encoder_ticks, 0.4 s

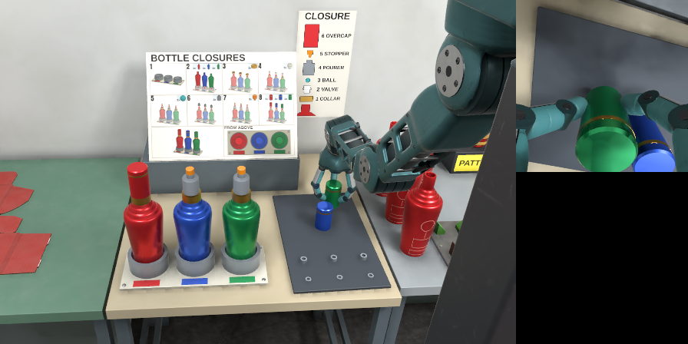R joints 2 32 53 -17 -48 -153, 614 -38 68, 0 0 -100, -93 36 0, 35, tips 0 -24 151, 24 14 152, -22 13 151. Torso joints 754. Base. Camera -422 391 839, 82 -18 -54, -19 -98 2
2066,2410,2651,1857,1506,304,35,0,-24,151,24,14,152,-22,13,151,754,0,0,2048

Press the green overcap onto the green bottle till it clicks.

2016,2361,2939,1900,1273,215,20,0,10,130,-20,-12,116,20,-12,116,754,0,0,2048
